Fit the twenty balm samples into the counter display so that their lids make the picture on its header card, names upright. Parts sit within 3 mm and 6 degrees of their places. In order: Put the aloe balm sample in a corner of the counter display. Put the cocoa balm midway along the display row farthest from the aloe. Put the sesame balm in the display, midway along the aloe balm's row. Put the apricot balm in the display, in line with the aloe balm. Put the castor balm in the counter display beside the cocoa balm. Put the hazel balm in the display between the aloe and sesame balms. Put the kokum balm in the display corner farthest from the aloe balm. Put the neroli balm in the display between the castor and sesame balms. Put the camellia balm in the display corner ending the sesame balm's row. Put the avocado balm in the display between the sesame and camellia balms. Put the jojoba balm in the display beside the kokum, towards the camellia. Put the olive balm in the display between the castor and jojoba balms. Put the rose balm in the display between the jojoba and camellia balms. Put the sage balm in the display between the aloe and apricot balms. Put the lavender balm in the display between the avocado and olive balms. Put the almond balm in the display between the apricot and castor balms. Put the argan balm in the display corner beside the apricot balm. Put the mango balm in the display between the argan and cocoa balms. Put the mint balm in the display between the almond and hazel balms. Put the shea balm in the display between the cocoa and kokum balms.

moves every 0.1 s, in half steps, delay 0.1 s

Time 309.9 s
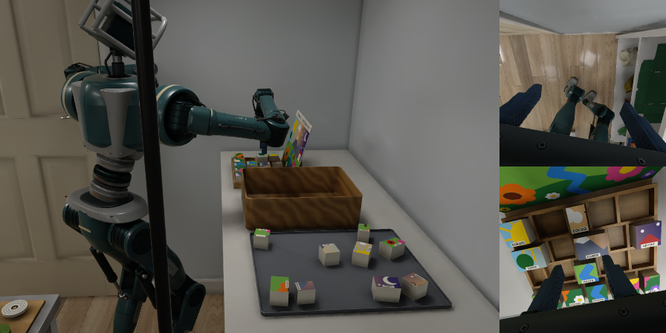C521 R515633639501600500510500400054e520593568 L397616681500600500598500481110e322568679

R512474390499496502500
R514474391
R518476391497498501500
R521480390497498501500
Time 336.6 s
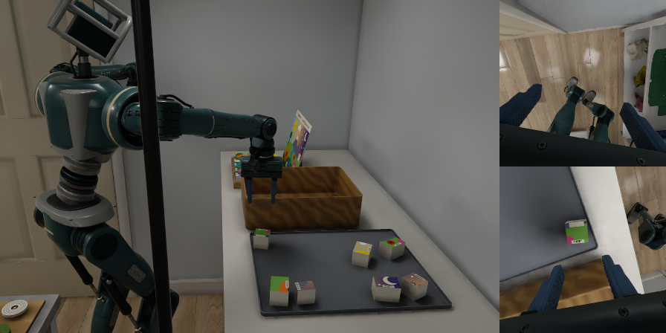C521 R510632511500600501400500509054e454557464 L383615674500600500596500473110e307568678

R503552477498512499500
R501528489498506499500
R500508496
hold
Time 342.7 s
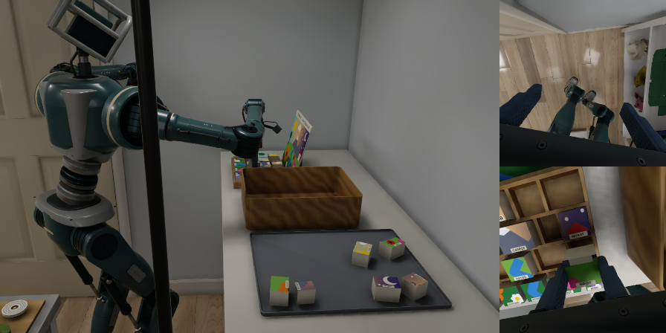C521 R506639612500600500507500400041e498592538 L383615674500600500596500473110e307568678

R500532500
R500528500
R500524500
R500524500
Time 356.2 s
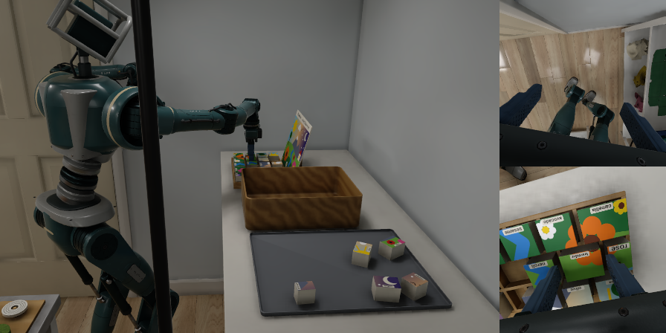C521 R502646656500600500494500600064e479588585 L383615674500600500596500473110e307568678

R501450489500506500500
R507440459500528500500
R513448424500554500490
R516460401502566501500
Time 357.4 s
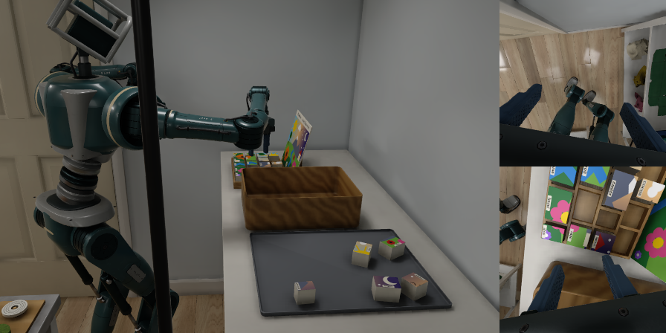C521 R510626602500600501591500542054e500584528 L383615675500600500596500473110e307568678

R517498388498570499500
R517500388500568500500
R516500387500568500500
R517500390499568502500
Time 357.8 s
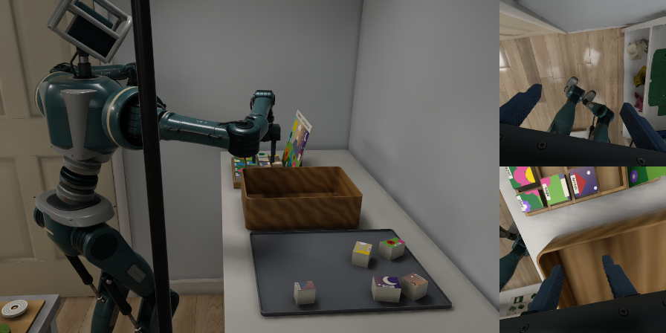C521 R513625582500600500600500499054e497582512 L383615675500600500596500473110e307568678

R517500390499568502500
R517500390500570500500
R516500387500570500500
R516500387500568500500
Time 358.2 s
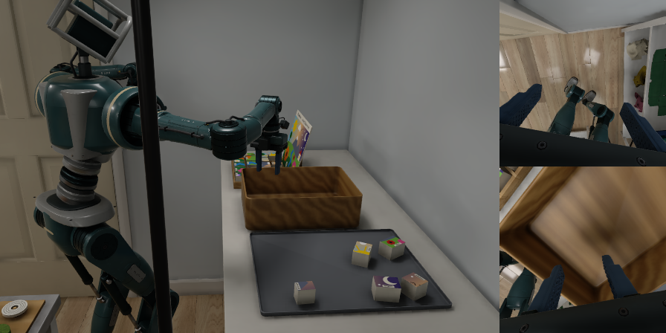C521 R517625558500600500587500450054e489577491 L383615674500600500596500473110e307568678

R517498390500568500500
R517500390500568500500
R517500388500568500500
R517500388499568502500e445478457
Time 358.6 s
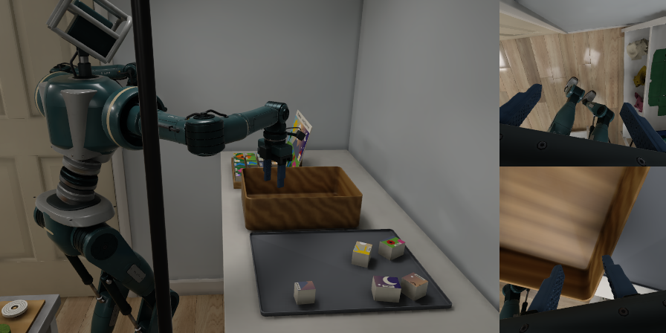C521 R520625535500600501552501415054e476570476 L383615675500600500596500473110e307568678

R517502390497568501500e447482463
R517508390498568499500e451482469
R517516390498568499500e453484472
R516522392500568500500
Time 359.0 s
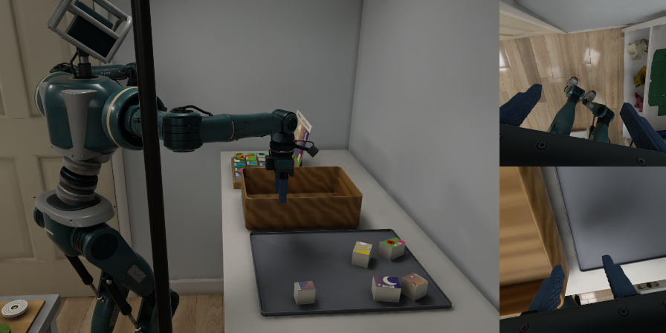C521 R524626511500600500504500400054e464565468 L383615675500600500596500473110e307568678

R516526392500568500500
R516528392498568499500
R517528394498568499500
R517528393500568500500
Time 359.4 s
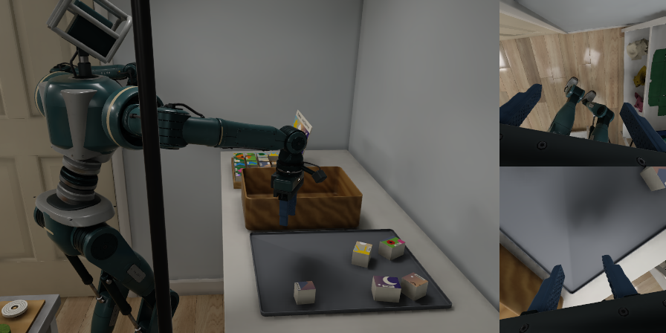C521 R527632488500600500455500411054e458562465 L383615674500600500596500473110e307568678

R516528392500568500500e499512497
R516528392498568499500
R516528396498566499500
R515526398498564499500
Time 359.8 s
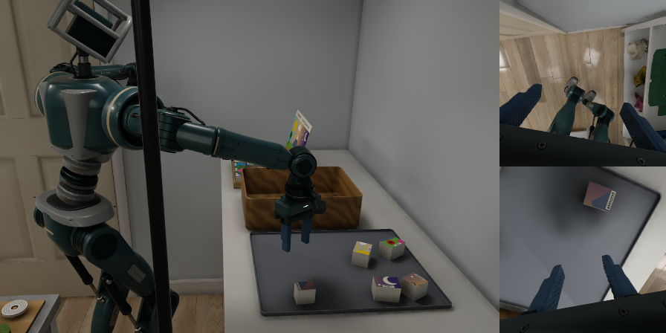C521 R531638466500600500417500444054e458564464 L383615674500600500596500473110e307568678

R514524404498560499500
R511520423498548499500
R509514446498534499500
R505508471500518500500
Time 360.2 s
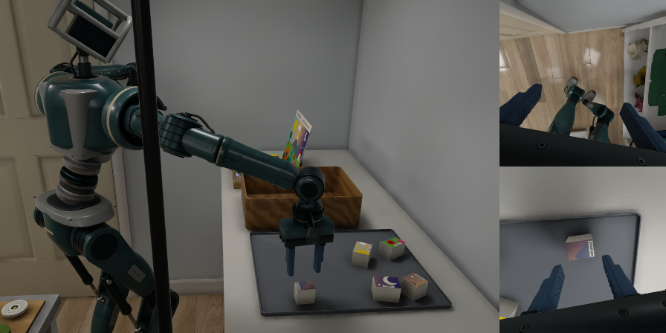C521 R533643448500600500402500480054e463567467 L383615674500600500596500473110e307568678

R501502489500506500500
hold
hold
R502516501
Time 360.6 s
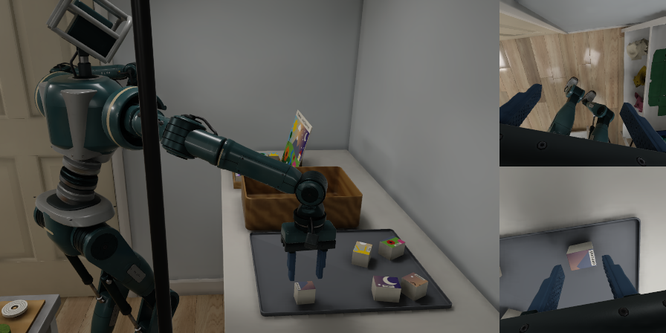C521 R534643445500600500401500485054e465569468 L383615675500600500596500473110e307568678

R502534501500502500500
R504542502
R502536501500502500495
R500526500
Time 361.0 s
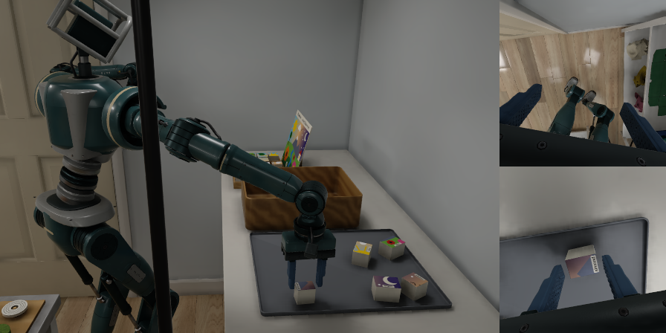C521 R534650445500600500401500486054e467570469 L383615674500600500596500473110e307568678

R500516500
hold
hold
hold
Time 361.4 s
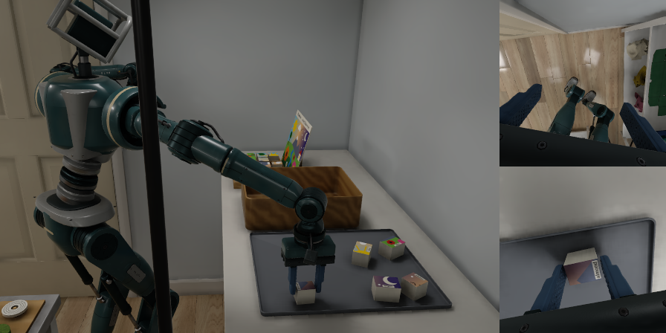C521 R534653445500600500401500486049e468572470 L383615674500600500596500473110e307568678

R498500499500500500490
hold
hold
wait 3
R500474500e490496493
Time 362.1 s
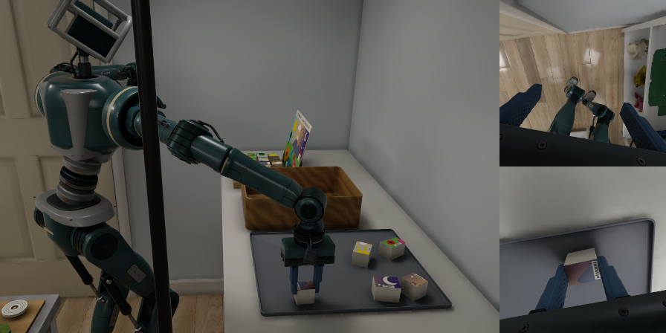C521 R534653445500600500401500486041e468572469 L383615674500600500596500473110e307568678

R500446504e479486488
R499424520
R497416541
R494432571
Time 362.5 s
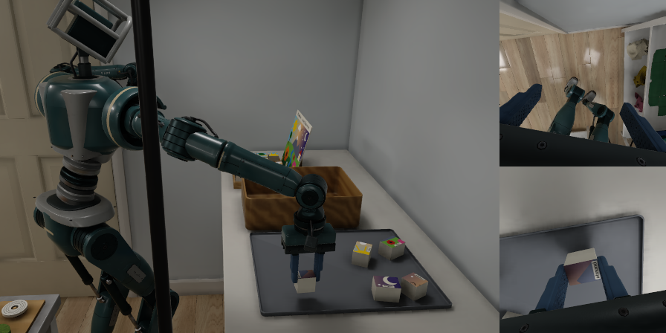C521 R534643447500600500401500486041e464569467 L383615674500600500596500473110e307568678

R491456596
R491470609500502500500e481480493
R490472611
R490472611
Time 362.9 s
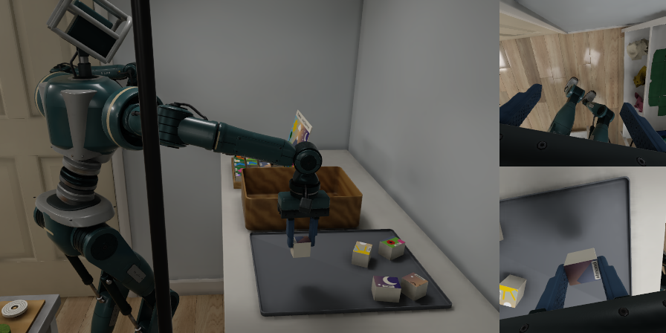C521 R532632465500600499401500487041e459561465 L383615675500600500596500473110e307568679

R490474611
R490474611503502499500
R490472611
R491472609e525508512
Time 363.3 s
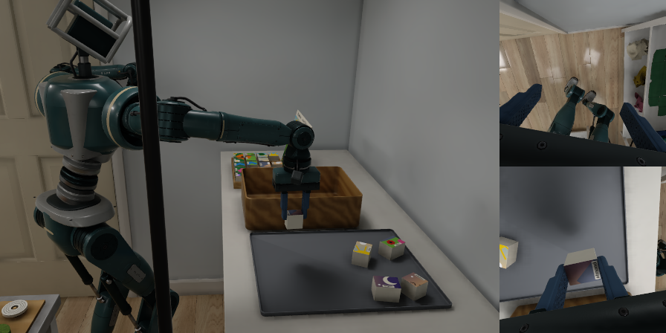C521 R530626488500600500401500488041e459559466 L383615675500600500596500473110e307568678

R491474609e534516517
R490478611500502500500e542518523
R490482611e548522528
R491490614e553530533
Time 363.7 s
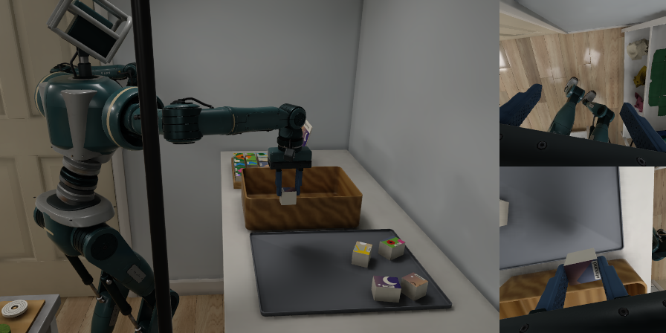C521 R528621512500600500401500489041e466561469 L383616674500600500596500473110e307568678

R491498614
R491502614502502501500
R489502613
R489500613
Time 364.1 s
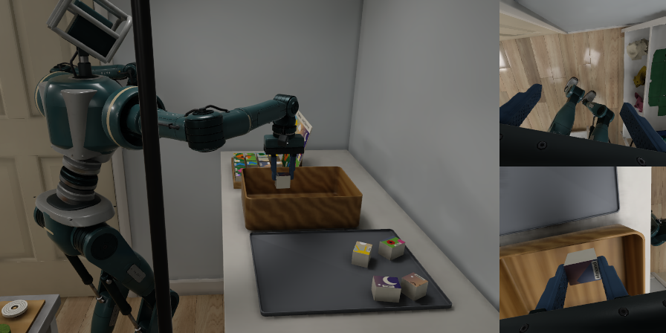C521 R526619535500600499401500489041e477568478 L383615674500600500596500473110e307568678

R491500614
R491500614
R491500614500502500500
R491500614
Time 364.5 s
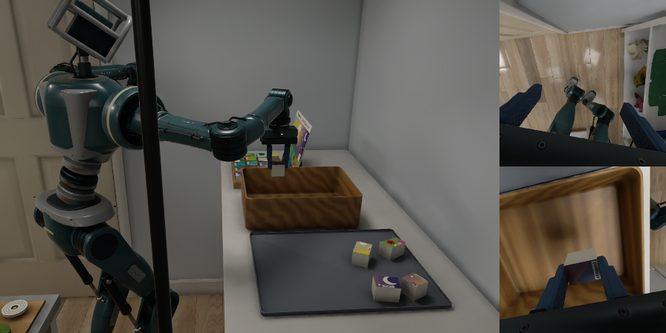C521 R523619559500600500401500490041e490579494 L383615674500600500596500473110e307568678

R490500615501502498500
R488502615
R489502613
R490502611502502501500e514506603
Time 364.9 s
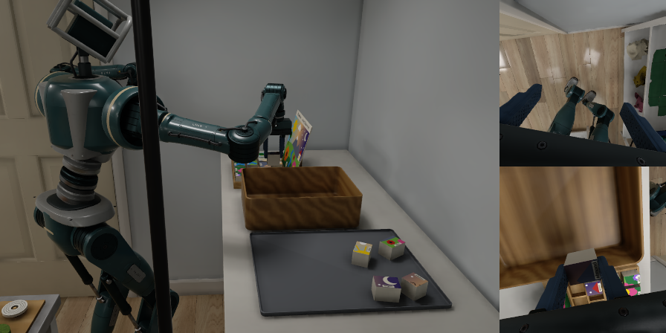C521 R521619583500600499400500491041e498587516 L383615674500600500596500473110e307568678

R490506611
R491526605
R491550596
R491566585
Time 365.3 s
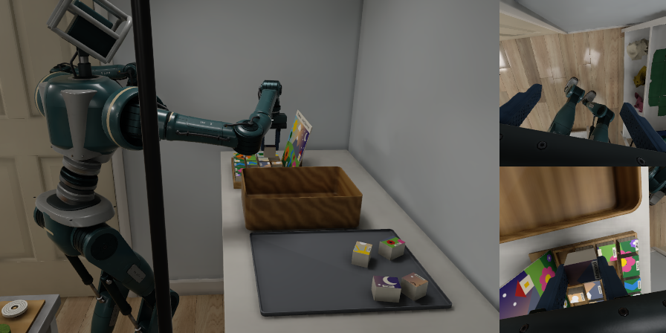C521 R519622607500600500400500492041e499589537 L383615675500600500596500473110e307568678

R493570572501502498500
R497560556
R498544539
R499522520
